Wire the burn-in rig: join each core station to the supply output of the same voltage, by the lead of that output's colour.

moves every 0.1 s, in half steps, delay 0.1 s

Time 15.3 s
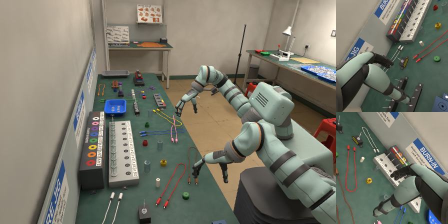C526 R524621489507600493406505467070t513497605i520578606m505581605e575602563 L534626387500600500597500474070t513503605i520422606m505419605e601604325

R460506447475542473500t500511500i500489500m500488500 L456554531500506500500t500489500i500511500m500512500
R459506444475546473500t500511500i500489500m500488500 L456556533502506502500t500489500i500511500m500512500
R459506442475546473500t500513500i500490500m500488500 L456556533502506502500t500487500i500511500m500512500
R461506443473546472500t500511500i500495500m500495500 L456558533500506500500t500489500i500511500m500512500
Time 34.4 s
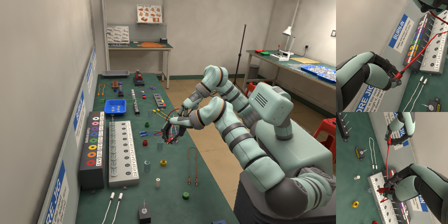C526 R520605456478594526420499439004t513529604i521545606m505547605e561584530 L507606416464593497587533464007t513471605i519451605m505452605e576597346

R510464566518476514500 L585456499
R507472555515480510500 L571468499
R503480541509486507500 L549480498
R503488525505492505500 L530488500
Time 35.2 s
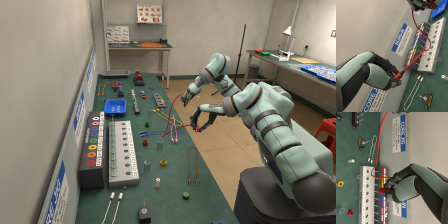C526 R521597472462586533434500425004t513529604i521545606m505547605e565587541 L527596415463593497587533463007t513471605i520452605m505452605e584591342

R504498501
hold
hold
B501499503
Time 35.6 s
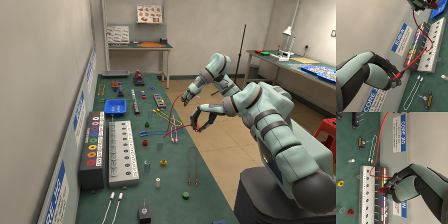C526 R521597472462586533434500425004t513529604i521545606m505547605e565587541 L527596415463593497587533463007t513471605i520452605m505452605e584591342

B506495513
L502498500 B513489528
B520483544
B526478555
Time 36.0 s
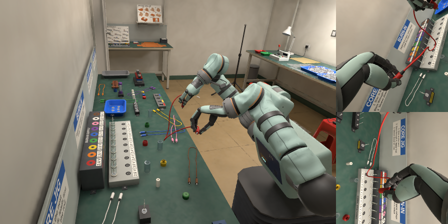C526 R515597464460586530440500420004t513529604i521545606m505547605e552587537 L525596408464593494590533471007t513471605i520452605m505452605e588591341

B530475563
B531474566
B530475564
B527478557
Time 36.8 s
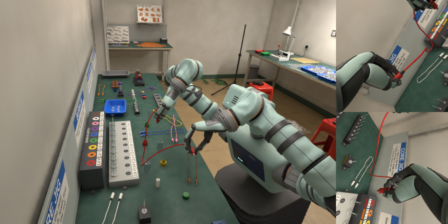C526 R494597434453586517467500406004t513529604i520545606m505547605e509587515 L520596384467593483594533499007t513471605i520452605m505452605e601591338

hold
hold
hold
hold
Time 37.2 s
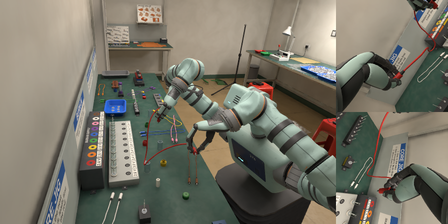C526 R494597434452586517467500406004t513529604i520545606m505547605e509587515 L521596384467593483594533498007t513471605i520452605m505452605e601591338

hold
hold
hold
hold
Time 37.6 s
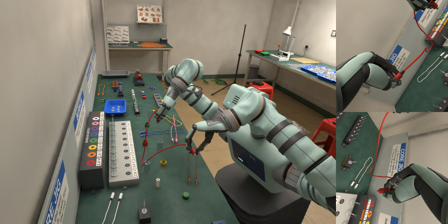C526 R494597434452586517467500406004t513529604i520545606m505547605e509587515 L521596384467593483594533498007t513471605i520452605m505452605e601591338

hold
R486506502 L492498497501498504500
R469518504498498500500 L481500494504496513500
R443534505498494498500 L465502488509492521500
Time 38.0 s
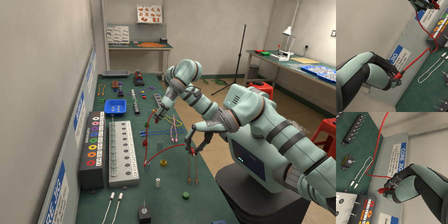C526 R491599434453587516467500406004t513529604i520545606m505547605e507589516 L518596383463592484593537500007t513471605i520452605m505452605e601592337

R420546508499492496500 L452502482513488528500
R408554508496492498500 L444502481514486532500
R404556508496492498500 L442502481514486536500
R404558510496492498500 L442504481514486536500
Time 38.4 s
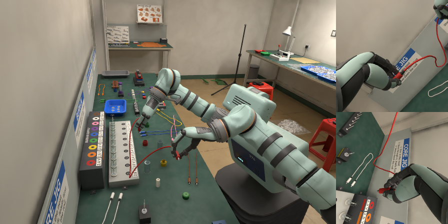C526 R471611435455588512473499404004t513529604i520545606m505547605e502601519 L505597378445582488581557514007t513471605i520452605m505452606e597598335

R406558510496490498500 L442504479514486536500
R406558508496490498500 L442504479514484536500
R404558508496492498500 L442504481516484536500
R402558508496492498500 L440504478516486536500
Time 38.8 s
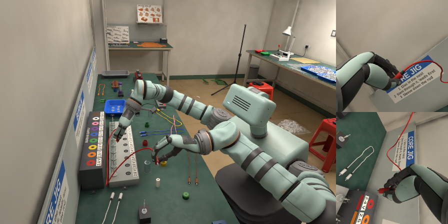C526 R449625437457590506480497402004t513529604i520545606m505547605e498612520 L491598374426566489561573530007t513471605i520452605m505452606e590606334

R404558508496492498500 L440506478514486536500e455544508
R410556507496492498500 L440506478514484536500e450546514
R421554506498492500500 L440504478514484536500e447546519
R443548503498494500500 L442504479514486536500
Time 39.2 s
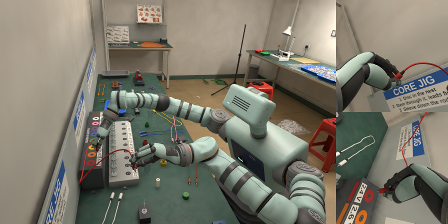C526 R429638438459591502486496401004t513529604i520545606m505547605e494621513 L477599369412546487537582544007t512471605i520452605m505452606e579615337

R469542502 L448506481512486532500
R488528500 L461504487509488525500
R500514500 L477500493506492517500
L491496495
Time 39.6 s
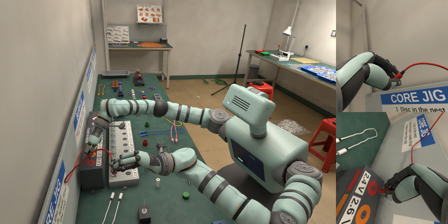C526 R424646439459591501487495401004t513529604i520545606m505547605e493625511 L467600365406530482517584552007t512471605i520452605m505452606e571623342

L500496498
R504496499 L504496499500500502500
hold
hold
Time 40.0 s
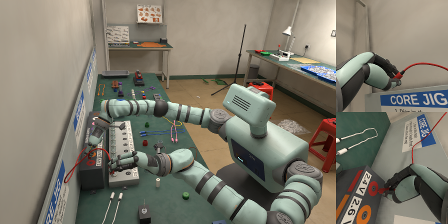C526 R424646438459591501487495401004t513529604i520545606m505547605e493625511 L466600365406529482516584552007t512471605i520452605m505452606e570623342

hold
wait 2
R506494499 L506496501
hold
hold
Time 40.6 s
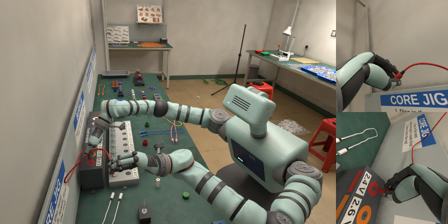C526 R424646438459591501487495401004t513529604i520545606m505547605e493625511 L467600365406529482516584552007t512471605i520452605m505452606e571623342

hold
R502502498497500494500
R502506498496500487500
R502508498496500487500
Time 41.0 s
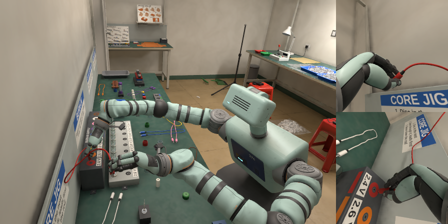C526 R424647438464593499487494401004t513529604i520545606m505547605e493626510 L467600365406529482516584552007t512471605i520452605m505452606e571623342

R502508498497500492500
R504506499
R504502501
R504500501
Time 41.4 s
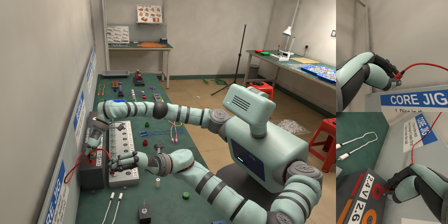C526 R424649438467594498487493401004t513529604i520544606m505547605e493626509 L467600365406529482516584552007t512471605i520452605m505452606e571623342

hold
hold
R502500500
R502500500500500498500t501513496m500493497
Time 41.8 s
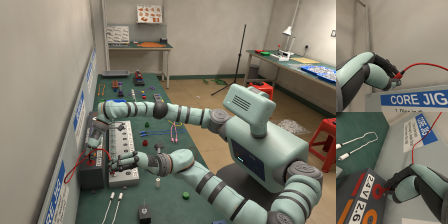C526 R424649438467594498487493401004t513529604i520544606m505547605e492627509 L467600365406529482516584552007t512471605i520452605m505452606e571624342

R498500500501500494500t501514495i498491496
R498502500501500490500
R501504496510500497500t502514495
R507504493519500510500
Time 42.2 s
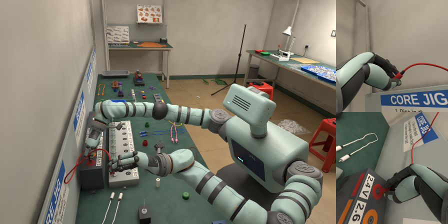C526 R424650437471596501487497401003t511529604i521543605m506547605e492626505 L467600365406529482516584552007t512471605i520452605m505452606e571624342

R510504501503500521500e504502531
R511504509483500524500
R506504515475500509500 L502496502
R496504512477498487500
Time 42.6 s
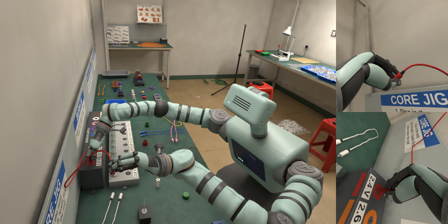C526 R425650438460591494487488402003t511529604i521542605m506547605e493627515 L467600365406529482516584552007t512471605i520452605m505452606e571624342

R490504501497498473500t504515495m499492495
R491504493517498474500
R500504488527500493500
R507506491523500511500
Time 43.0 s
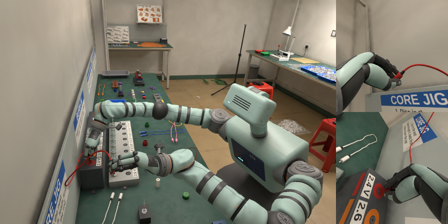C526 R424650437473596501487497401003t511529604i520542605m505547604e492625504 L467600365406529482516584552007t512471605i520452605m505452606e571624342

R506506501504500513500
R503504508487500508500t506515495i498494498m500492497
R501504508487500504500
R501504504494500501500
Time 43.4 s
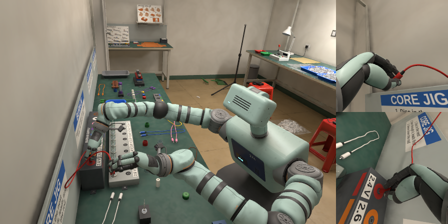C526 R424650438466594498487493401003t512529604i521542605m505547605e493626510 L467600365406529482516584552007t512471605i520452605m505452606e571624342

hold
hold
R498504502501500492500t505516495m499491496
R496506499504500486500t505516494i497493497
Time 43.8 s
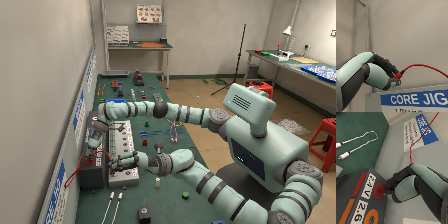C526 R424650438468595497487493401003t512529604i521542605m506547605e492626509 L467600365406529482516584552007t512471605i520452605m505452606e571624342

R499506496513500496500
R505506495519500508500
R508508501503500521500
R509508509483500524500
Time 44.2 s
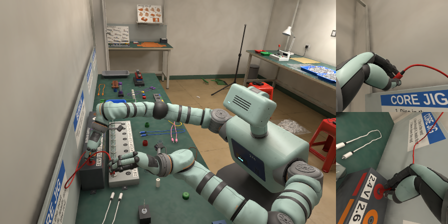C526 R425650437464593503487498401003t512529604i520542605m505547605e493626508 L467600365406529482516584552007t512471605i520452605m505452606e571624342

R502506512475500507500
R495504511477498487500
R490504501497498475500
R491504493517500474500
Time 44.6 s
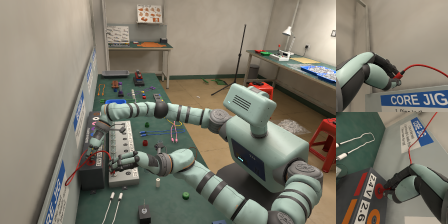C526 R424650438469595491487487402003t513529604i520543605m505547605e493628511 L467600365406529482516584552007t512471605i520452605m505452606e571624342

R499506490525500493500
R505508493525500513500e502486484
R508508501505500525500
R509508509483500526500
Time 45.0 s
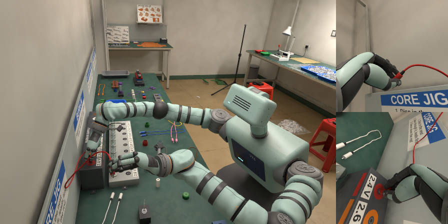C526 R425650437464593503487498401003t514529604i520543605m505547605e493625509 L467600365406529482516584552007t512471605i520452605m505452606e570624342

R502506512475498509500
R495506511477498489500 L500498502
R494506501496500485500
R497506496515500492500
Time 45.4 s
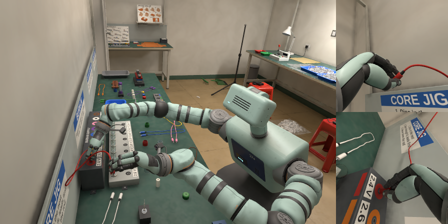C526 R424651438465593491487486402003t514529604i520543605m505547605e493628513 L467600365406529482516584552007t512471605i520452605m505452606e571624342

R501506496516500498500
R500506498
Rt502516495i498493497
hold
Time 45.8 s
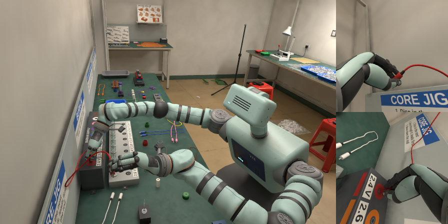C526 R424651438466594497487492401003t514529604i520543605m505547605e493626510 L467600365406529482516584552007t512471605i520452605m505452606e570624342

hold
R502502500
R502500500t501512496i499495498m500494497
Rt500504499i500498499m500498499
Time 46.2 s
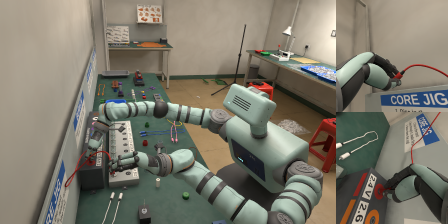C526 R425650438466594498487493401003t514529604i520543605m505547605e493626510 L467600365406529482516584552007t512471605i520452605m505452606e570624342

R502500500t500499500i500501500m500501500
Rt500499500m500501500
Rt500498500i500502500m500502500
Rt500498500i500503500m500502500
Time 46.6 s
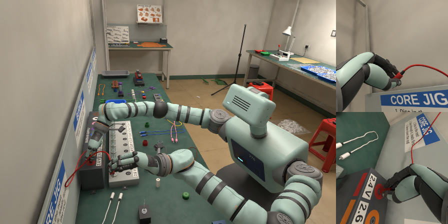C526 R424651438466594498487493401007t514527605i520545606m505549605e493626510 L467600365406529482516584552007t512471605i520452605m505452606e571624342

Rt500495500i500507500m500506500
Rt500495500i500511500
Rt499498500i500508500
Ri500504500
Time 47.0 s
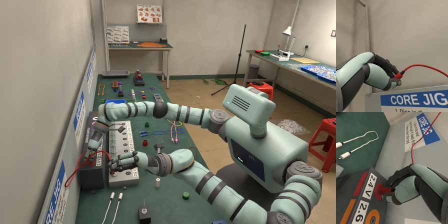C526 R424651438466594498487493401019t514522605i520555605m505554605e493626511 L467600365406529482516584552007t512471605i520452605m505452606e571624342

Rt499501500
hold
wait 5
R500490502
R498482502
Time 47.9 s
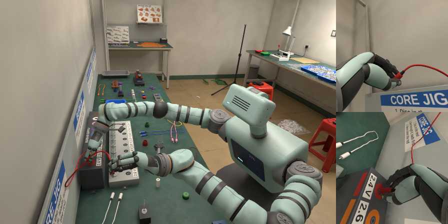C526 R424650438466594498487493401019t513523605i520555605m505555605e493626510 L467600365406529482516584552007t512471605i520452605m505452606e571624342

R498480502
R498480502500500500500
hold
hold
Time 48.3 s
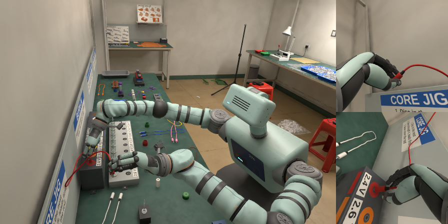C526 R423647438466594497487493401019t513523605i520555605m505555605e493625508 L467600365406529482516584552007t512471605i520452605m505452606e571624342

hold
Rt500506500i500495500m500495500
R504496501
Rt500506500i500494500m500495500
Rt500505500i500494500m500495500
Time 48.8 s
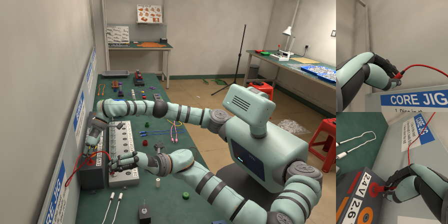C526 R423647438466594498487493401009t513529605i520551606m505550605e493625508 L467600365406529482516584552007t512471605i520452605m505452606e571624342

Rt500505500i500494500m500495500
Rt500505500i500494500m500495500
Rt500501500i499499500m500495500
Ri499500499m500495500
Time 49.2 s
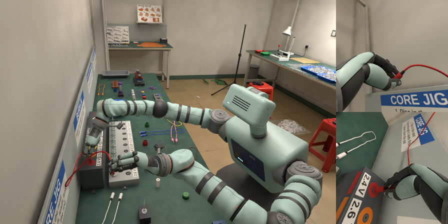C526 R423647438466594497487493401001t513531605i521547607m505544606e493624508 L467600365406529482516584552007t512471605i520452605m505452606e571624342

Rm500494500
Rt500504499i500496499m500499499
Rt501508497i499494498m500499498
Rt501510497i499493498m500499498
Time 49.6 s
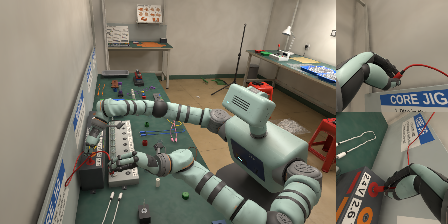C526 R423647438466594497487493401000t512532605i521547606m505541605e493625508 L467600365406529482516584552007t512471605i520452605m505452606e571624342

R502500500
R502504502t501510497i498493498
R502506502t501508497i498494498
hold
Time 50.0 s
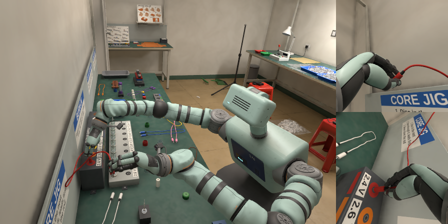C526 R423647438466594497487492401000t512533605i521547606m506541604e493625508 L467600365406529482516584552007t512471605i520452605m505452606e571624342

hold
hold
hold
R501508506
R501512508
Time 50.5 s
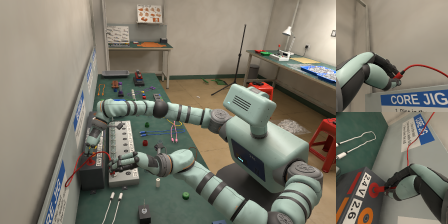C526 R423647438466594497487492401000t512533604i520547606m506541604e493625509 L467600365406529482516584552007t512471605i520452605m505452606e571624342

R499516508
R497518506
R493518505
R492518503t503510498i498491498m499497499
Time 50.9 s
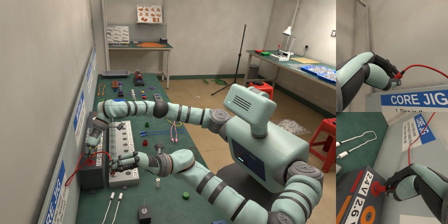C526 R423649439466594497487492401000t510534604i521549606m506541604e493626509 L467600365406529482516584552007t512471605i520452605m505452606e570624342

R496518499t503510497i498490497
R502518498t504511497m499496498
R506510503
R511502509
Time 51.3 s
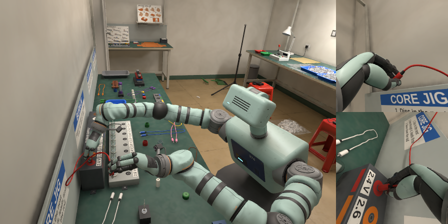C526 R422651438466594497487492401000t511536604i521547607m505541605e492627509 L466601365406529482516584552007t512471605i520452605m505452606e570624342

R508500513
R502502514
R499504508i497489496
R498502504t502508497
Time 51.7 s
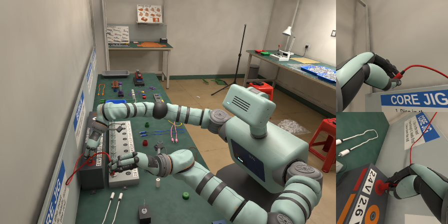C526 R422651439466594497487492401000t512537604i522549607m505542605e492627510 L467600365406529482516584552007t512471605i520452605m505452606e571624342

R502502502
R505502505
R507494505
R508486503
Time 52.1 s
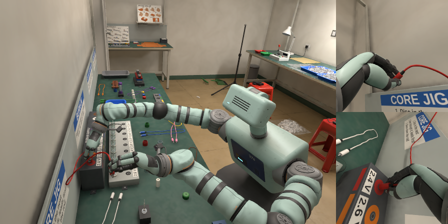C526 R422651439466594497487492401000t512537604i521549607m505542605e493627510 L467600365406529482516584552007t512471605i520452605m505452606e571624342

R508480501
R510476501
R510476501
R510480501
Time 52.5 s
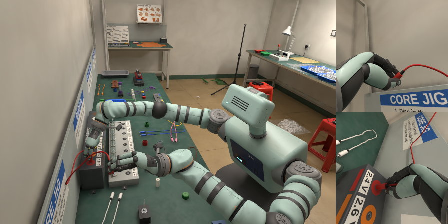C526 R422648439466594497487493401000t513538604i521548606m505542605e493626509 L466600365406529482516584552007t512471605i520452605m505452606e571623342

R508486501
hold
hold
R506496503
R504496501
